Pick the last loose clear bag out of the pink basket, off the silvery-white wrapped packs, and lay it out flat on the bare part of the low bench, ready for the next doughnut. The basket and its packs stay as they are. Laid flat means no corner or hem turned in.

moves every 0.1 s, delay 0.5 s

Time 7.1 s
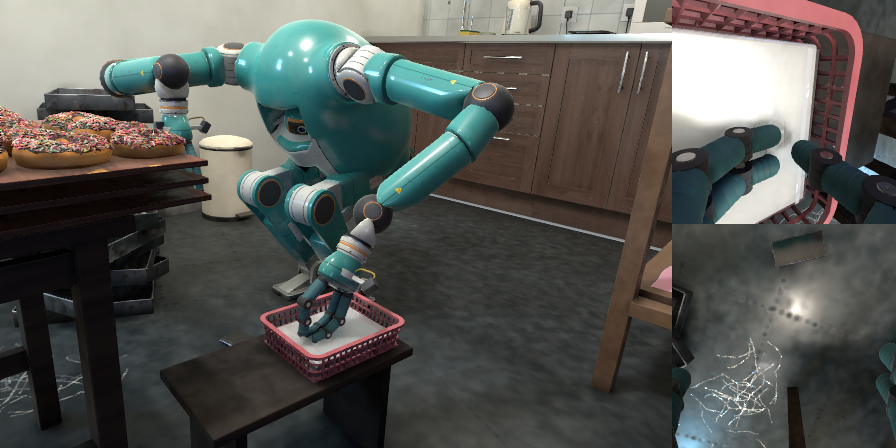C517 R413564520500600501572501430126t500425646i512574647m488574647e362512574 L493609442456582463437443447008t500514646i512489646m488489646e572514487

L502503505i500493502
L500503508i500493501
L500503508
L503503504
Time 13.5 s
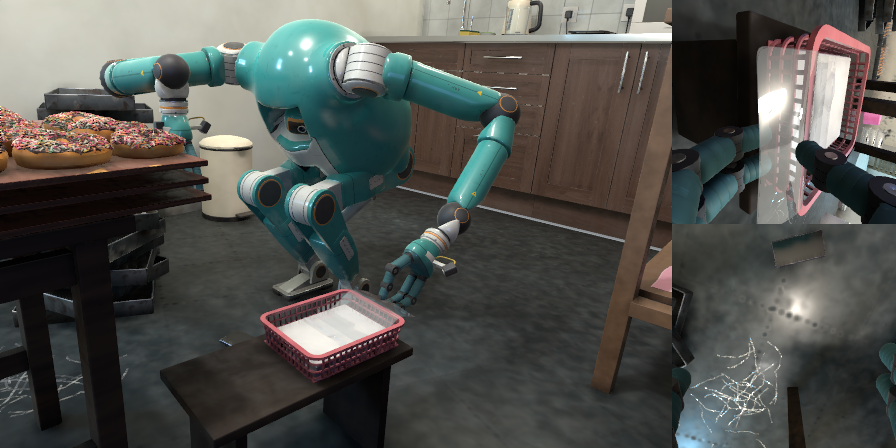C517 R413564520500600501572501430126t500425646i512574647m488574647e362511574 L529607472437558447456418463015t500516645i512484646m488484646e596520545

Lt500511505
Lt500506502
Lt500502500
hold
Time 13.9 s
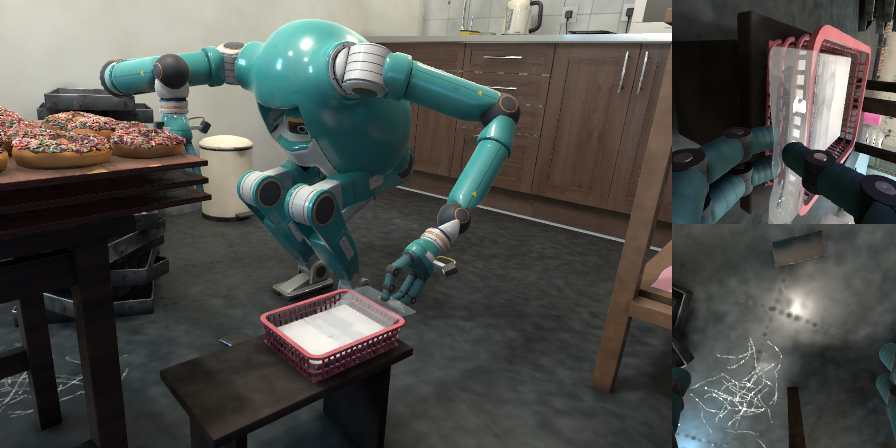C517 R413564520500600501572501430126t500425646i512574647m488574647e362511574 L530607472437558447456418463000t500506641i512491644m488492643e596520545

hold
hold
L500504500
L500508500
L501506501
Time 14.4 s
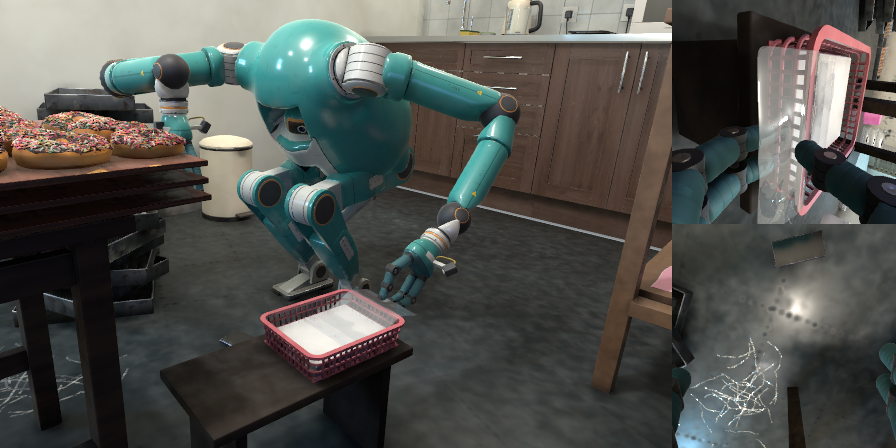C517 R413564520500600501572501430126t500425646i512574647m488574647e362511574 L530607472437558448456418463014t500516645i512485647m488485647e596520545

L502502502
L502498502
L501496501
hold
L500499500
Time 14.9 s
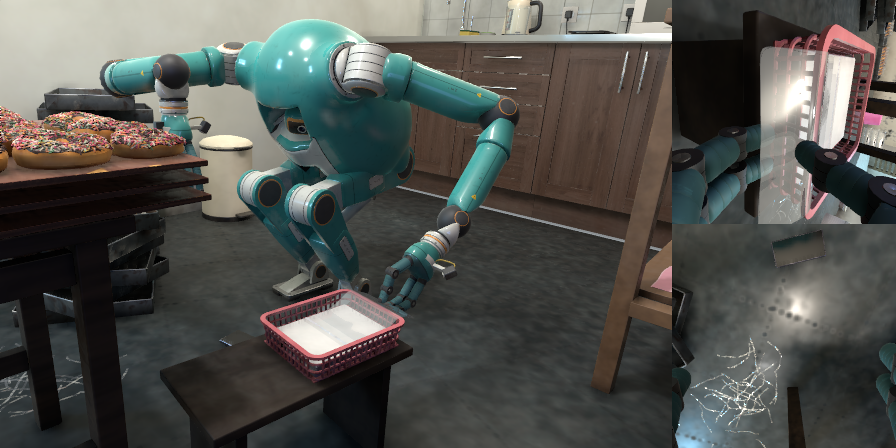C517 R413564520500600501572501430126t500425646i512574647m488574647e362511575 L530609472437558448456418463014t500516645i512485647m488485647e596521545

hold
hold
hold
L499500499t500497501i500505500m500505500
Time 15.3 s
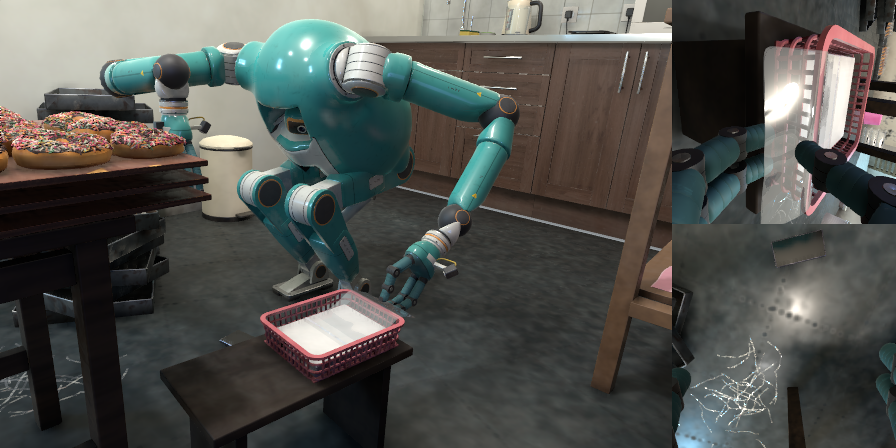C517 R413564520500600501572501430126t500425646i512574647m488574647e362511575 L530608473437558447456418463014t500516645i512485647m488485647e596521545

Lt500496501
Lt500495500i500506500m500506500
Lt500494500i500506500m500506500
Lt500494500i500506500m500506500
Lt500495500i500506500m500506500
Lt500494500i500506500m500506500
Lt500494499i500505499m500506499
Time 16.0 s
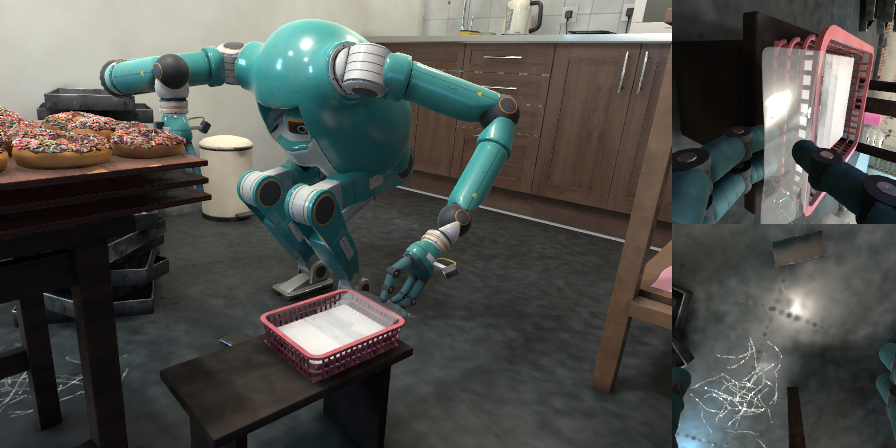C517 R413564520500600501572501430126t500425646i512574647m488574647e362511574 L530608472437558448456418463006t500513646i512490647m488490647e596521545

Lt500497499i500503499m500503499
Lt500496498i500505498m500504498
hold
hold
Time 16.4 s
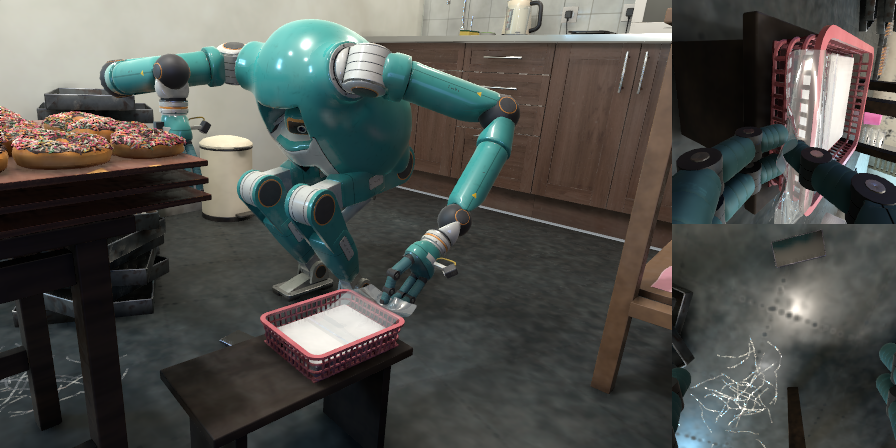C517 R413564520500600501572501430126t500425646i512574647m488574647e362511574 L530608472437558448456418463000t500508646i512495647m488495647e596521545

L500491501
L500480501
L499469499
L497463498
L494461495
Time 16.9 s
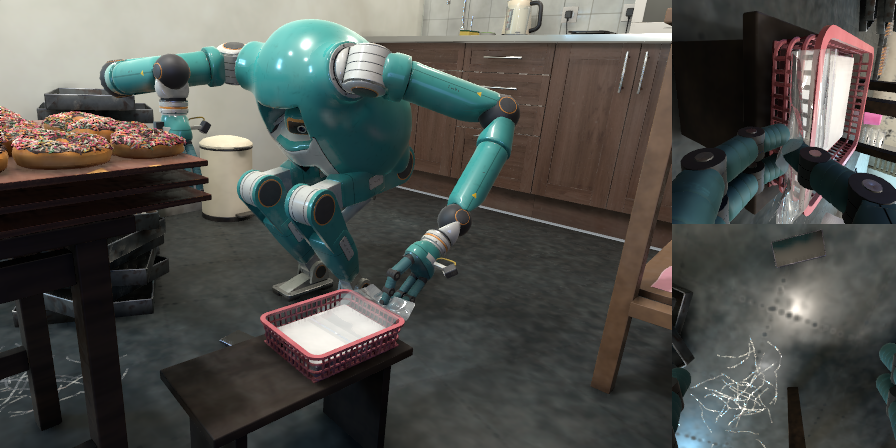C517 R413564520500600501572501430126t500425646i512574647m488574647e362511574 L530608472437558448456418463000t500508647i512496648m488496648e596521545

L490462492
L486463489
L484465487
L480468485499499501500
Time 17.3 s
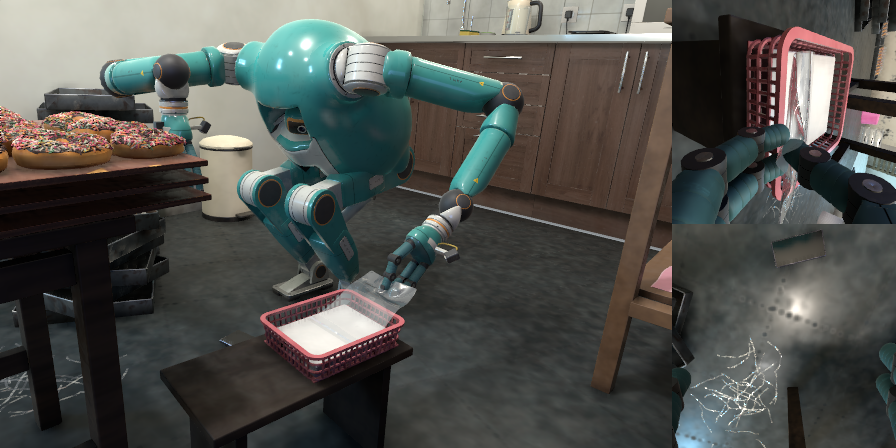C517 R413564520500600501572501430126t500425646i512574647m488574647e362511574 L529596472438558448456418462000t500508647i512496648m488496648e598510546

L477473482499498501500
L475477479499497500500
L473481477500496500500e497508478
L472483476500495500500e495515476
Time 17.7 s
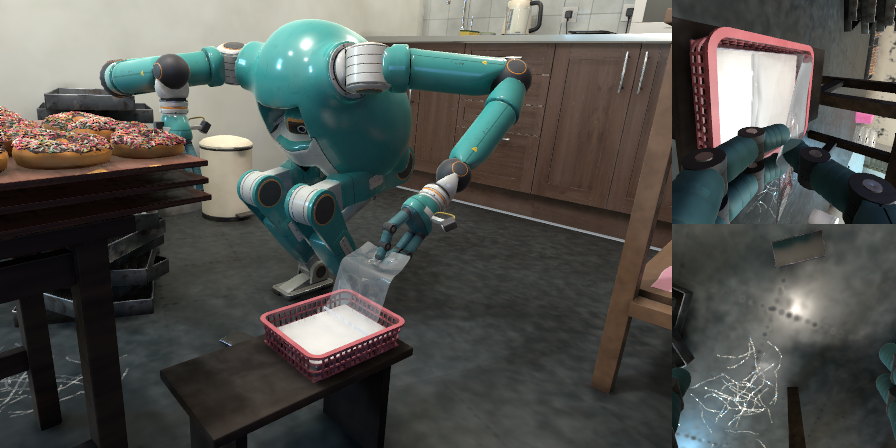C517 R413564520500600501572501430126t500425646i512574647m488574647e362511574 L525581468438558448456419462000t500508647i512496648m488496648e599501543

L472486476500494500500e493518473
L472488474500492501500e489522469
L473490472499490501500
L474493471499487500500
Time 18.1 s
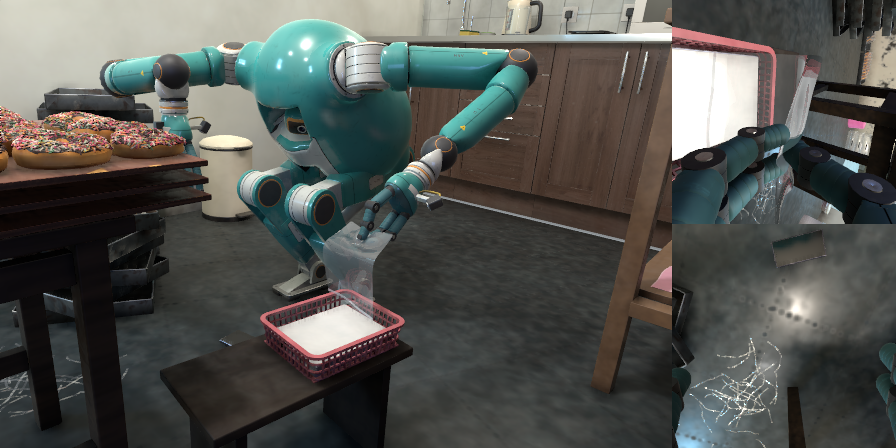C517 R413564520500600501572501430126t500425646i512574647m488574647e362511574 L515570459440558445457418461000t500508647i512496648m488496648e598496534

L477496471500484500500
L481499472500483500500
L484501474500483500500
L485502476500482500500e471520466
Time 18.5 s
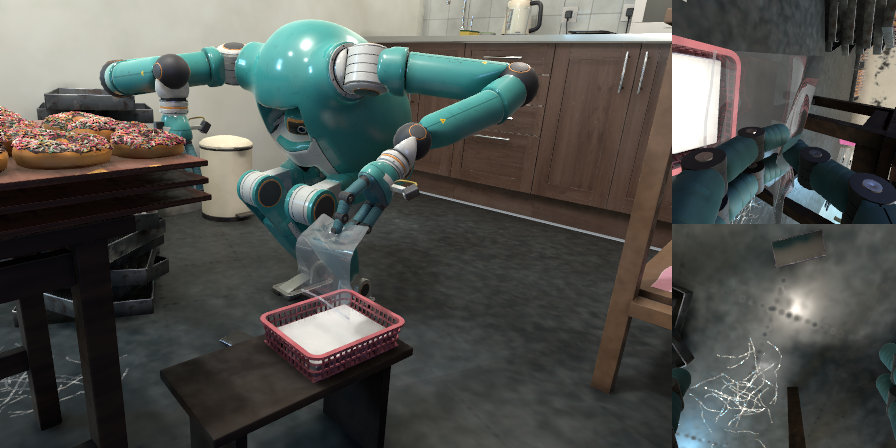C517 R413564520500600501572501430126t500425646i512574647m488574647e362512574 L501564445446557438463418456000t500508647i512496648m488496648e594507518

L486503476501482500500
L487504476501483500500
L487505476500483500500
L488505476500483500500e463512473
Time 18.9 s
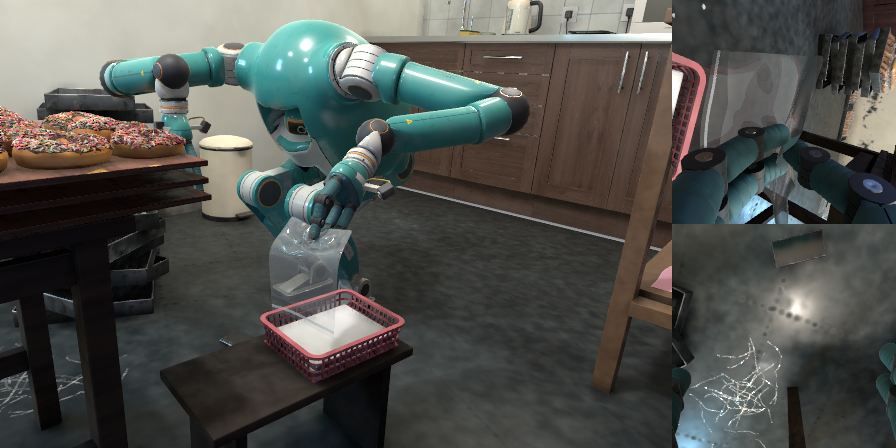C517 R413564520500600501572501430126t500425646i512574647m488574647e362512574 L494563434461557428473418450000t500508647i512496648m488496648e586516506

L488506475500482500500
L489508475500483500500
L489509475500483500500
L490511475500483500500
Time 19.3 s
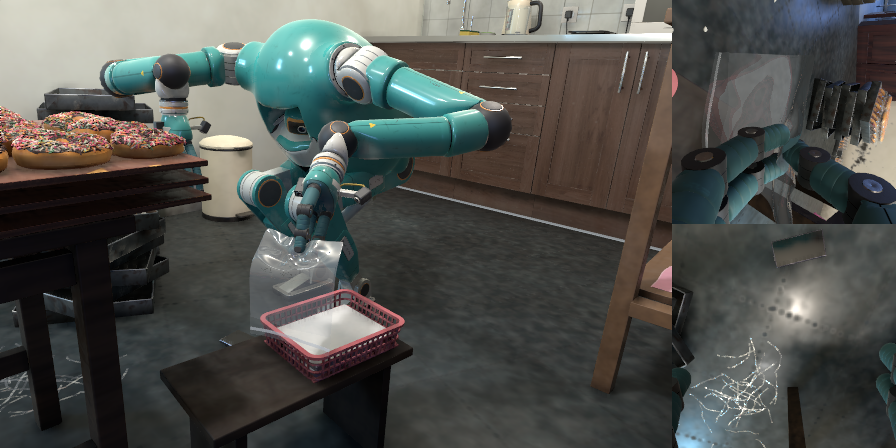C517 R413564520500600501572501430126t500425646i512574647m488574647e362512574 L488565423482558420487418444000t500508647i512496648m488496648e573523490

L490512475501483501500
L492511478501485501500
L493509481500487500500
L495507485500490500500
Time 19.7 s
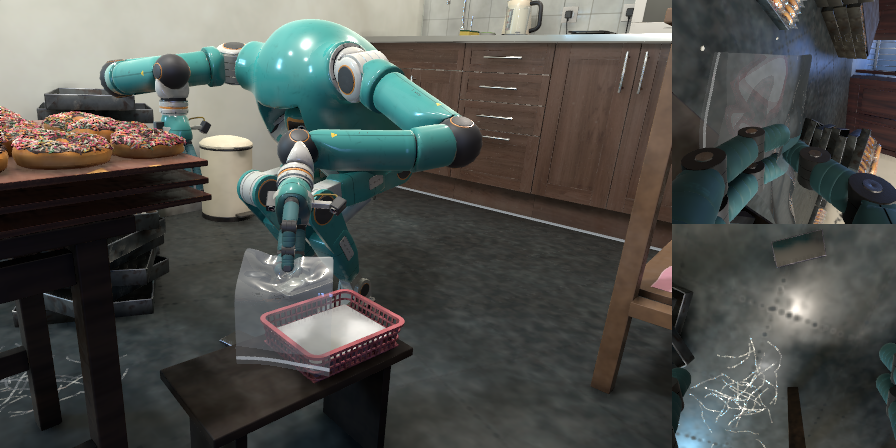C517 R413564520500600501572501430126t500425646i512574647m488574647e362511574 L484568411504557418502418443000t500508647i512496648m488496648e556529479

L496505490500493500500
L498503495
L499501498499499500500
hold
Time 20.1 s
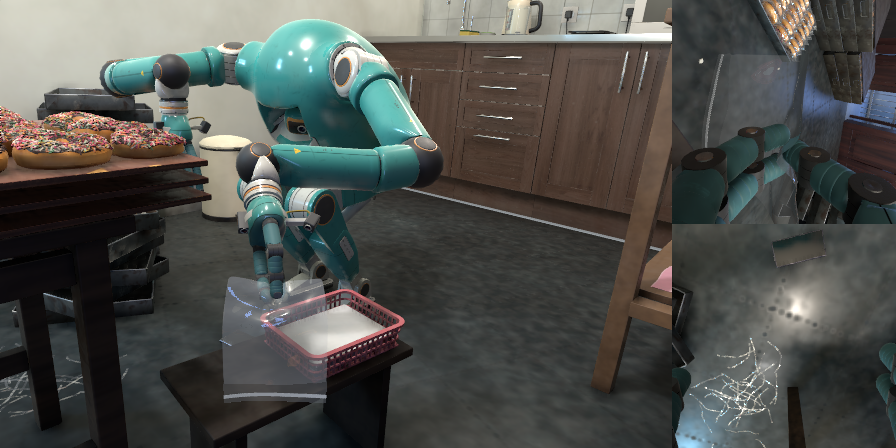C517 R413564520500600501572501430126t500425646i512574647m488574647e362511574 L481573401524558422517418445000t500508647i512496648m488496648e539539475

hold
hold
hold
hold
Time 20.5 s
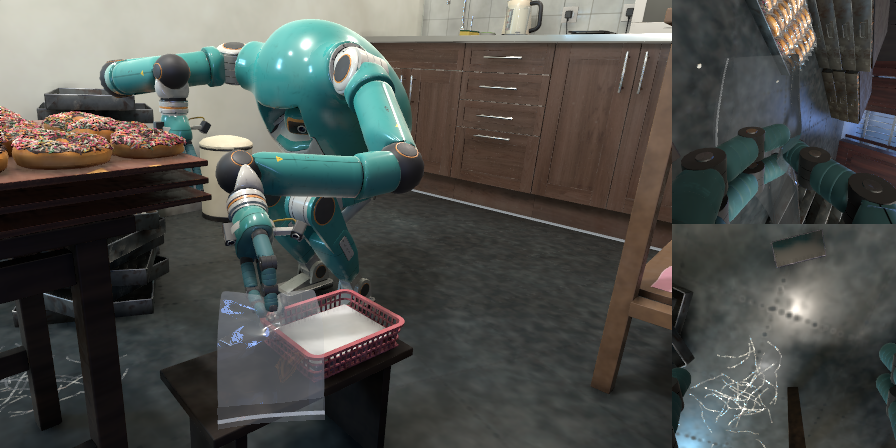C517 R413564520500600501572501430126t500425646i512574647m488574647e362511574 L480574397531557424521418447000t500508647i512496648m488496648e529542473

hold
L500508500500498500500
L500517500500496500500
L499526500500494500500
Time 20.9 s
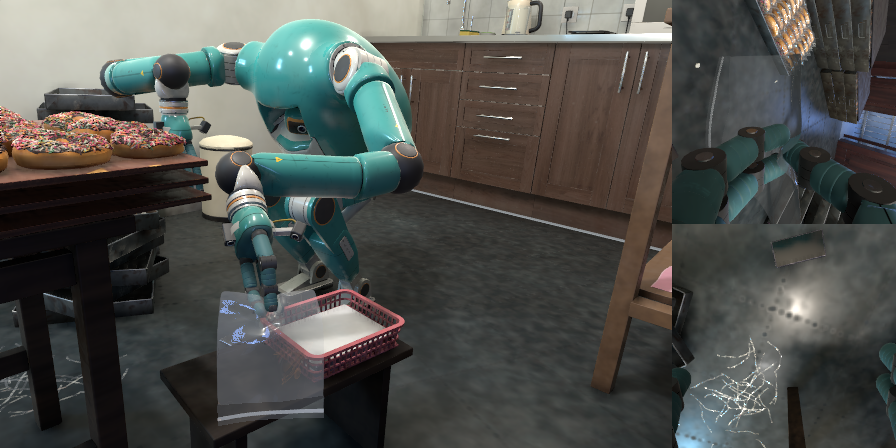C517 R413564520500600501572501430126t500425646i512574647m488574647e362511574 L480574397531557424521418447000t500508647i512496648m488496648e529542473

L499531501501491500500
L495531506500490500500
L491528511500489500500
L485520517500489500500
L481512523500490500500
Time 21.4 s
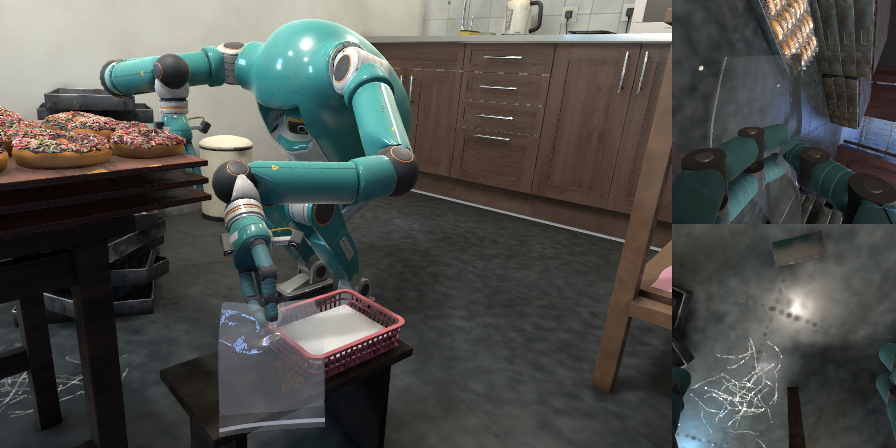C517 R413564520500600501572501430126t500425646i512574647m488574647e362511574 L480579397534557425524418448000t500508647i512496648m488496648e528543474

L480510525501492501500
L480511525503494502500
L480512524503497502500
L481513524504499502500
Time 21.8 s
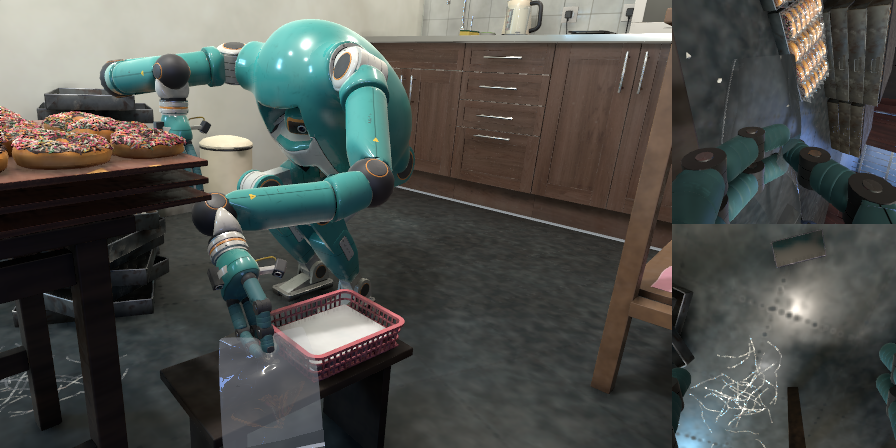C517 R413564520500600501572501430126t500425646i512574647m488574647e362511574 L478592400546557432532418452000t500508647i512496648m488496648e517550477

L482514522504500503500
L482516522504500504500
L482518522505500504500
L484519520505500504500
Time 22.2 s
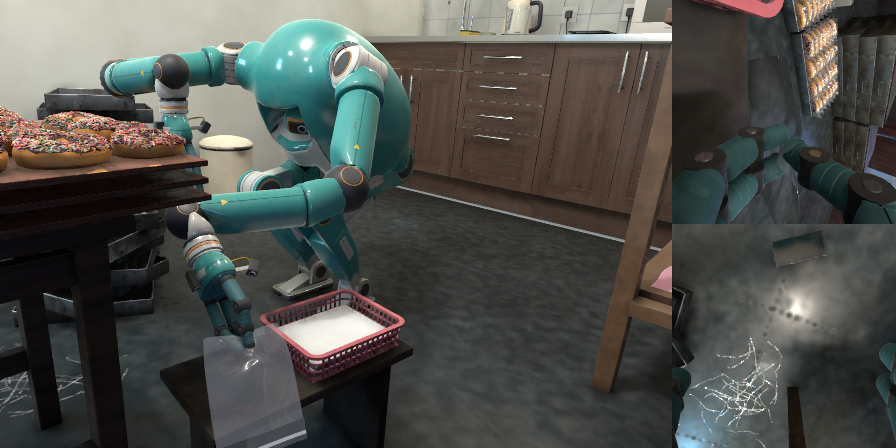C517 R413564520500600501572501430126t500425646i512574647m488574647e362511574 L468597411551560438538420454000t500508647i512496648m488496648e506554480

L486518518504500503500
L488516516503500502500
L490513512
L494510507
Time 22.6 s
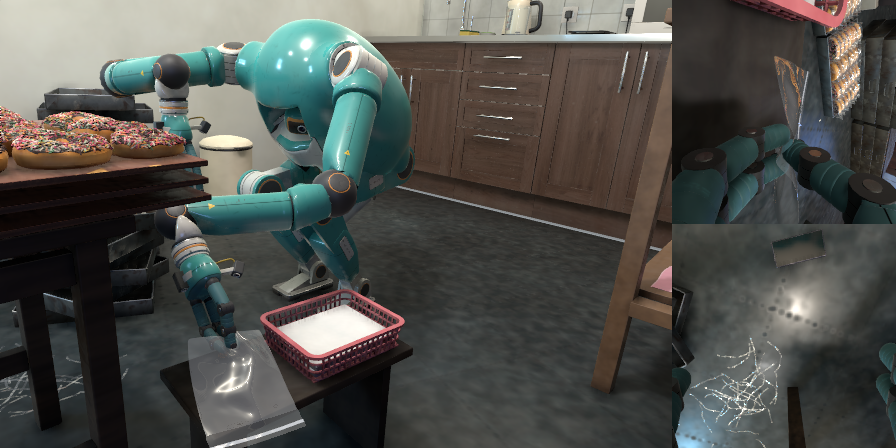C517 R413564520500600501572501430126t500425646i512574647m488574647e362511574 L459605422548567443543426449000t500508647i512496648m488496648e499558485

L497506504
hold
hold
hold
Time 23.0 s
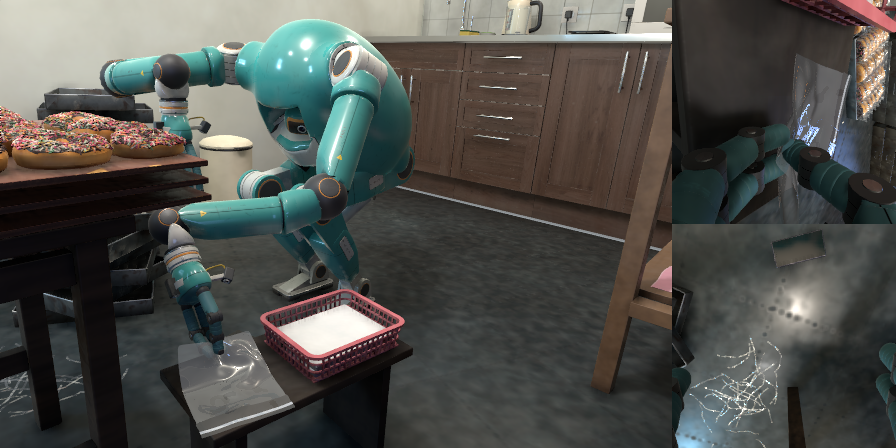C517 R413564520500600501572501430126t500425646i512574647m488574647e362511574 L454612429546571446545429446000t500508647i512496648m488496648e496560488

hold
L500500500500498500500
L500500500500496500500
L499500500500495500500
L499500500500495500500
L499500500500497500500
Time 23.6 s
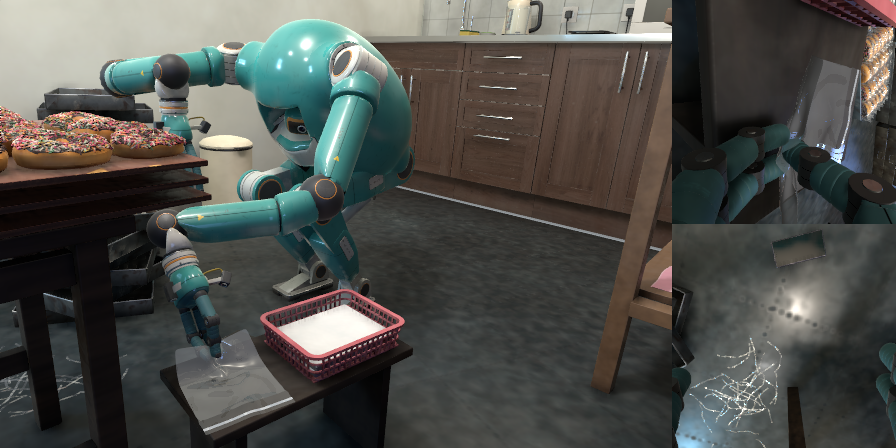C517 R413564520500600501572501430126t500425646i512574647m488574647e362511575 L452614430545571446545429446000t500508647i512496648m488496648e494561489

hold
Lt500500499i500499499m500499499
Lt500507499i500491499m500491499
Lt500512499i500486499m500486499
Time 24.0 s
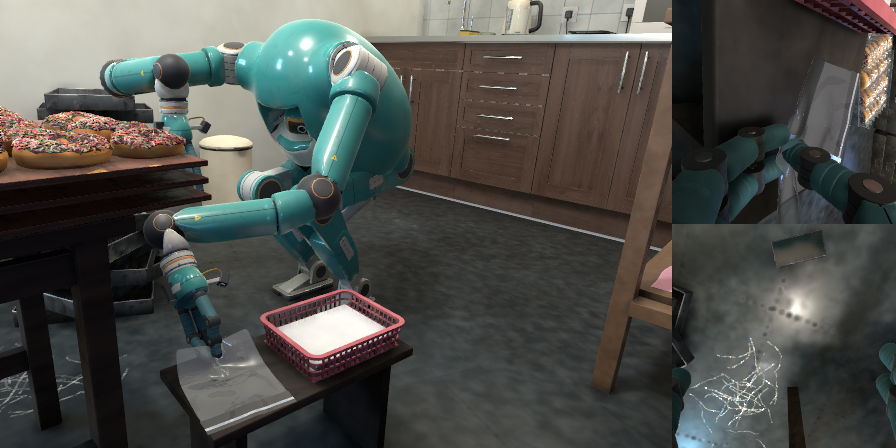C517 R413564520500600501572501430126t500425646i512574647m488574647e362511574 L452614430549571449549429449000t500508647i512496648m488496648e491560490

Li500487500m500486500
Lm500491500
Li500496500
Lt500501500
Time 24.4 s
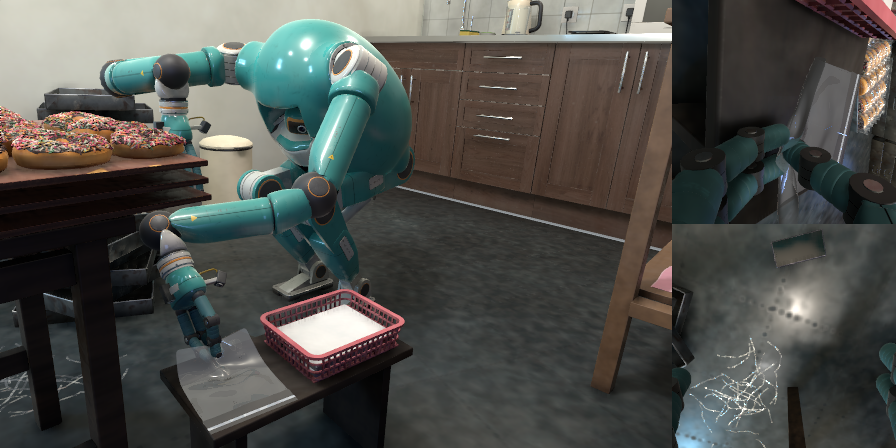C517 R413564520500600501572501430126t500425646i512574647m488574647e362511574 L452614430550571449549429450000t500508646i512495647m488496647e490560490

Li500498500
L495501505m500498501
L490500511499500499500i500498500
L486497516497500498500i500497500m500497501
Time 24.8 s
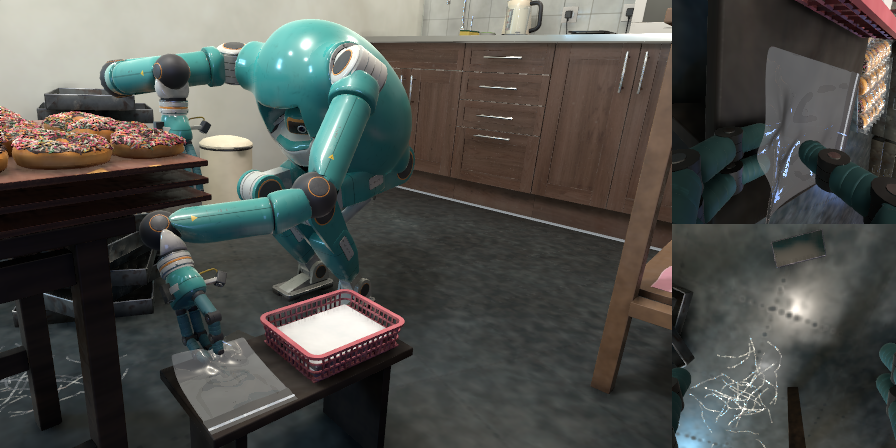C517 R413564520500600501572501430126t500425646i512574647m488574647e362511574 L452614430550571449549429450020t500519646i512482647m488482646e490560490

L484492517496501497500i500499500m500499500
L486484515495501495500
L490478511495501494500i500501500m500501500
L493477508495502495500
L494479506495502496500
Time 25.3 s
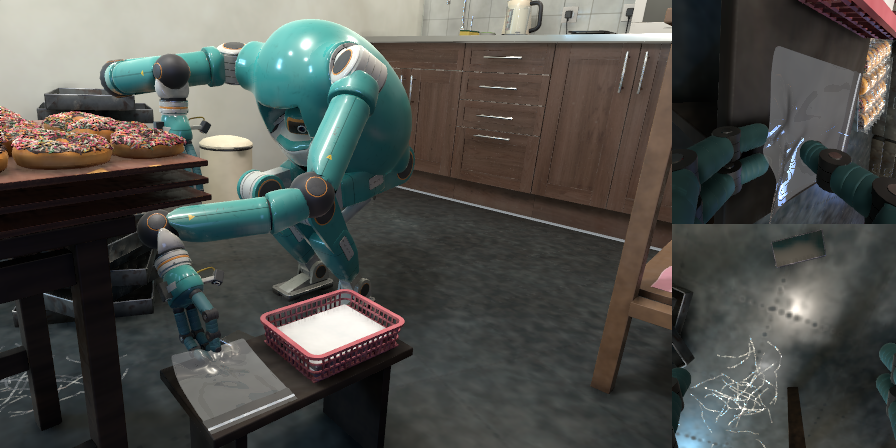C517 R413564520500600501572501430126t500425646i512574647m488574647e362511575 L450614432550570449549429450022t500520646i512481647m488481647e489560491

L495484504496501497500e495505509
L498488503497501497500e494510516
L500494502e497507512
hold
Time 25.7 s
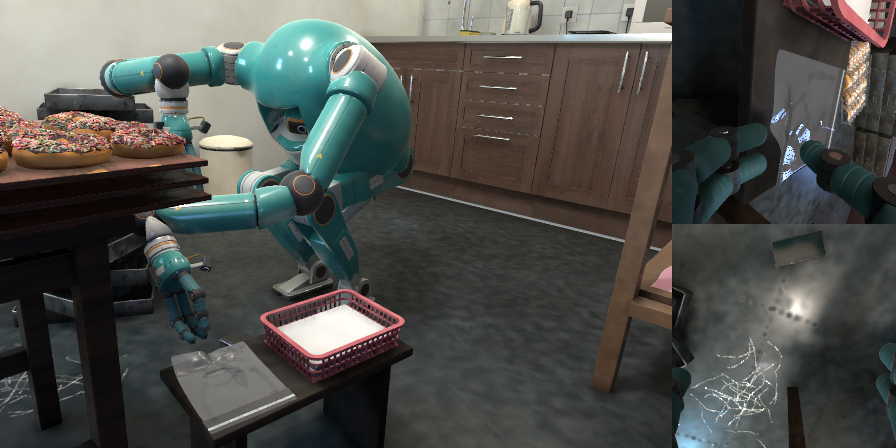C517 R413564520500600501572501430126t500425646i512574647m488574647e362511574 L444607438554563444543422454022t500520646i512480647m488480647e484560493

hold
L503502494502501502500t500495500i500504500m500505500
L506504486505503504500i500505500m500506500
L509506479507505505500t500495500i500505500
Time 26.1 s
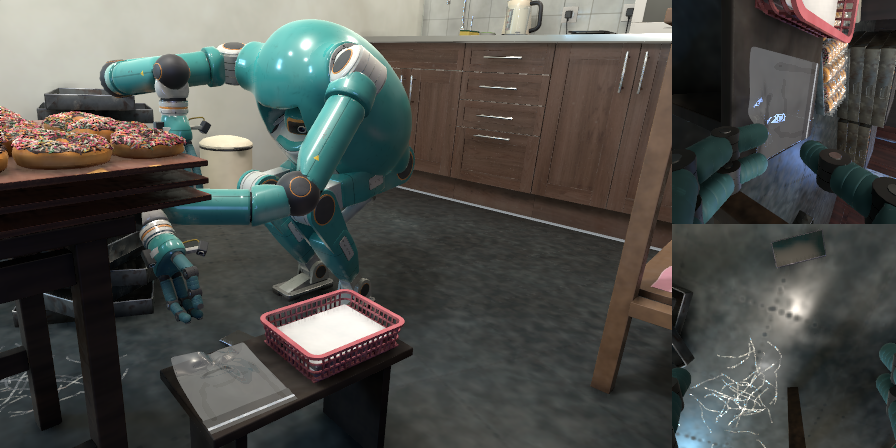C517 R413564520500600501572501430126t500425646i512574647m488574647e362511574 L442599441555556439538417458022t500520646i512481647m488481647e481562497

L510507475508506507500t500497499i500502499m500503499
L510509475510506508500t500492497i500506498m500507498
L509512477511506508500t500499500i500501500m500501500
L507516481512507508500t500502501m500499500
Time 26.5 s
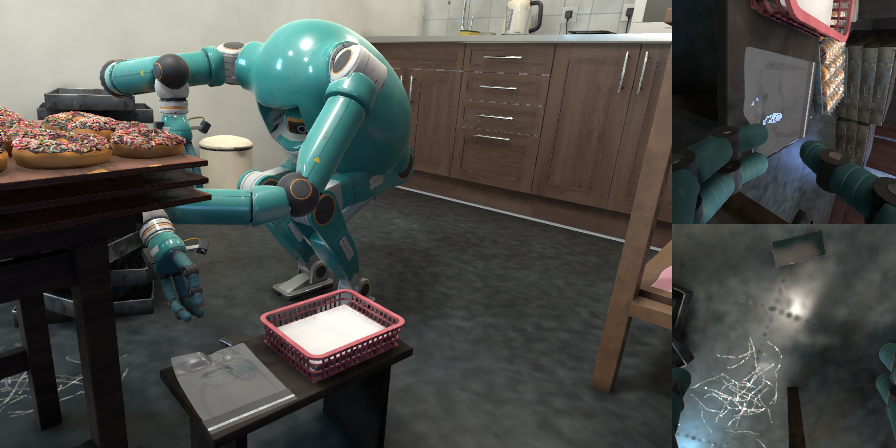C517 R413564520500600501572501430126t500425646i512574647m488574647e362511574 L443599439554558439538418457020t500519646i512482647m488482647e482562497

L505519486511507508500
L502518493507504505500
L500515498
L498513501
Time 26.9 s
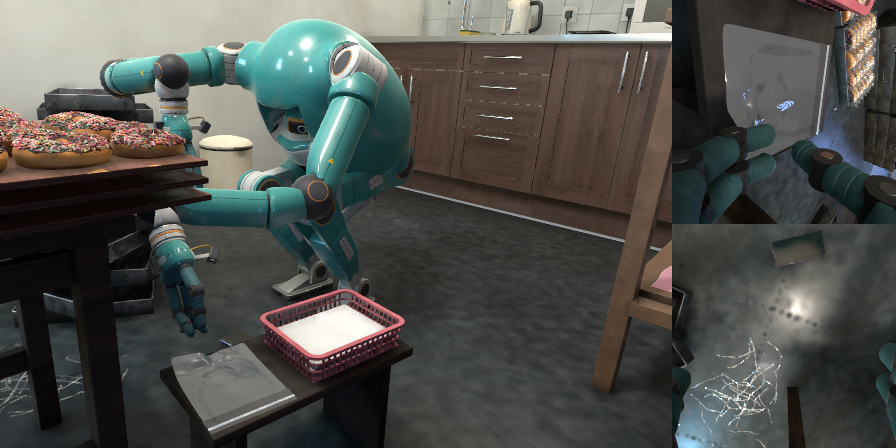C517 R413564520500600501572501430126t500425646i512574647m488574647e362511575 L447604428541572444542431442005t500511644i512488645m488489646e492562491

L498511502
L498508501
L499506501
Li500499501m500499501
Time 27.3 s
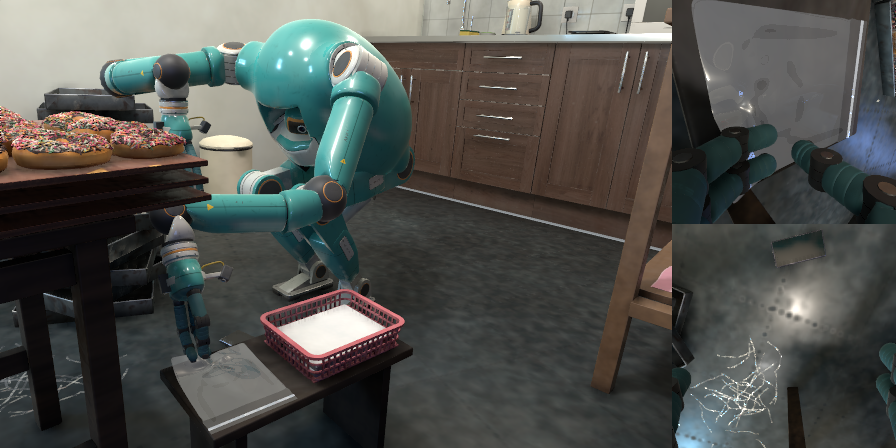C517 R413564520500600501572501430126t500425646i512574647m488574647e362511575 L449611424531582451543442431010t500514645i512487646m488487646e495562490

hold
L500503500i500496502m500496502
L501502500
L501498500i500495502m500495502
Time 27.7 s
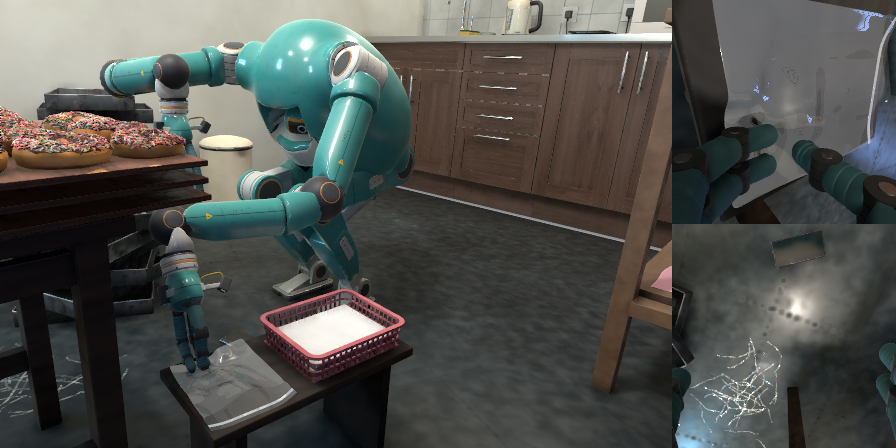C517 R413564520500600501572501430126t500425646i512574647m488574647e362511574 L448616424530582451544443431009t500514645i512489646m488488646e494562491

L501493501i500494502m500494502
L500487501
L499481502t500504500i500496500m500496500
L496478508497501498500t500507500i500494499m500494499
L494478516495503497500
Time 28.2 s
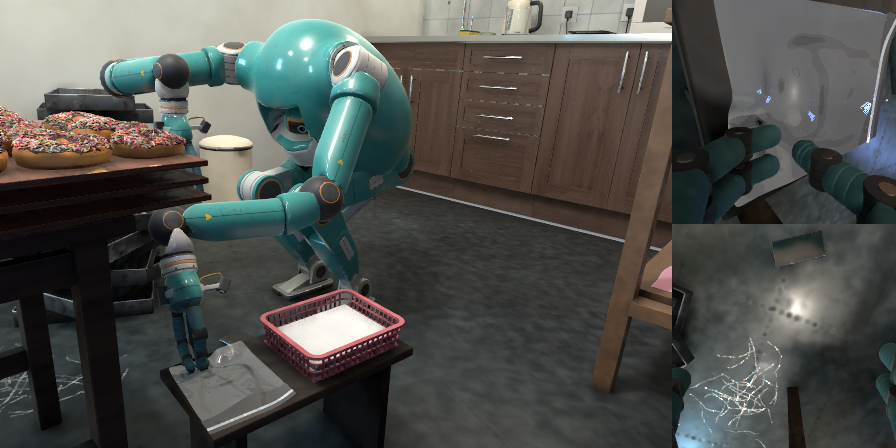C517 R413564520500600501572501430126t500425646i512574647m488574647e362511575 L448616424530582451544443431008t500514646i512489646m488489646e494562491

L492482521494503497500i500497500m500497500
L490486523494503497500m500499500
L489490522495502497500
L490493520496501497500
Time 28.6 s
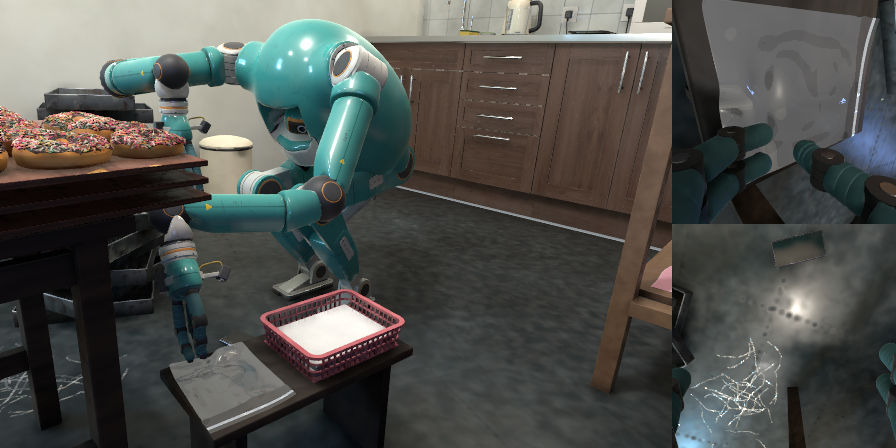C517 R413564520500600501572501430126t500425646i512574647m488574647e362511575 L447608426531581450542441431018t500518646i512483647m488483647e495562490

L492495516497501498500
L495497511498501498500
L497499506
hold
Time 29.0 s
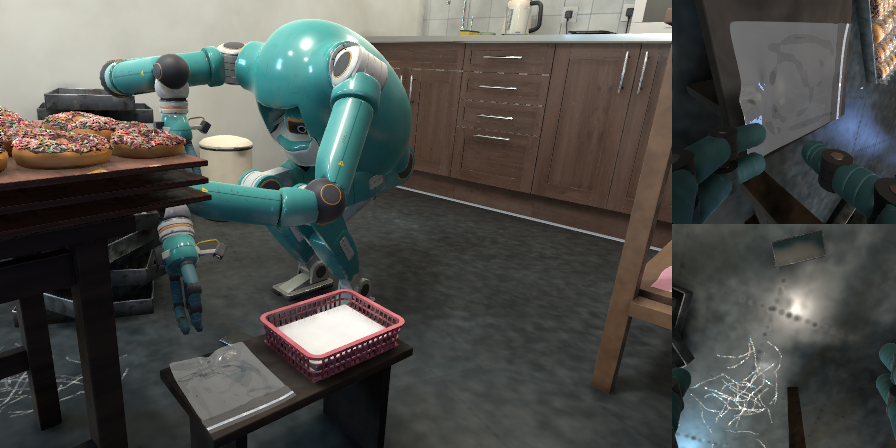C517 R413564520500600501572501430126t500425646i512574647m488574647e362511575 L443602434531575442537434434025t500521646i512480647m488480647e495564492

hold
hold
hold
hold
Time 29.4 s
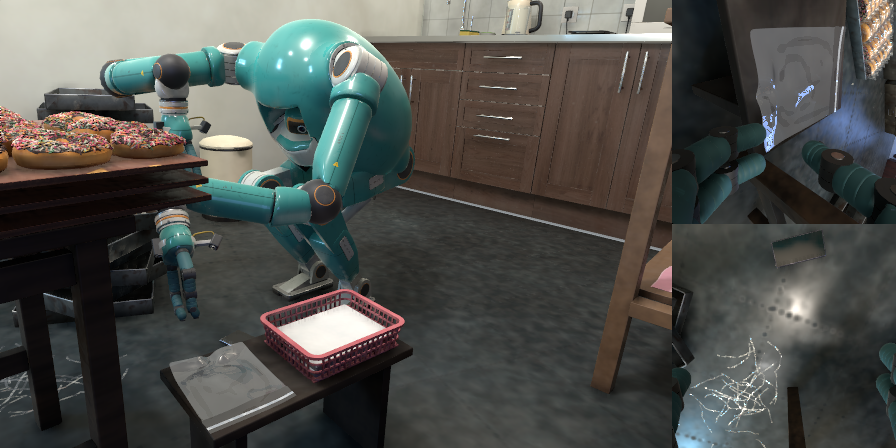C517 R413564520500600501572501430126t500425646i512574647m488574647e362511575 L440600440533572439534431436025t500521646i512480647m488480647e493565494

hold
hold
hold
hold
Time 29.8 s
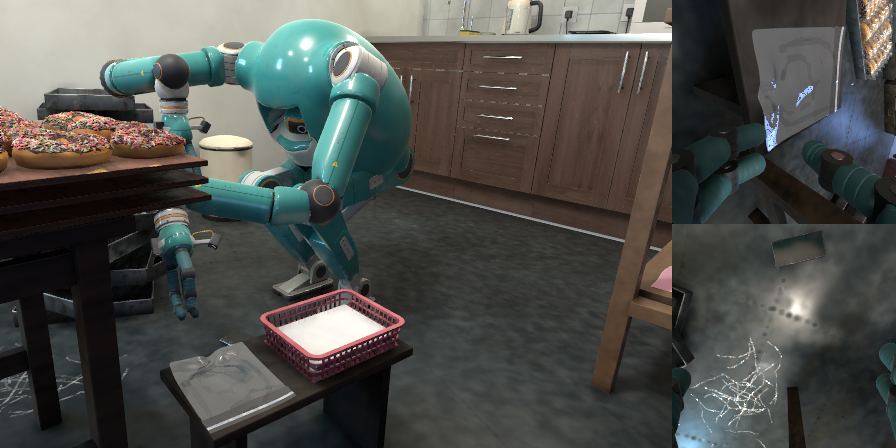C517 R413564520500600501572501430126t500425646i512574647m488574647e362511575 L440600440533572439534431436025t500521646i512480647m488480647e493565494

hold
hold
hold
hold
